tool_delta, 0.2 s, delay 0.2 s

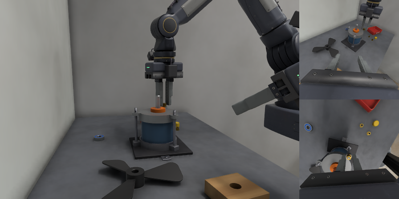R 44 112 674, 0 100 0, 86 0 51, 21. L 187 78 420, -64 53 55, 65 0 76, 56. Base. Camera 235, 0 15 99, 100 1 0

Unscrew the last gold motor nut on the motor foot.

R501499500500500601500 L500500500 B500500500
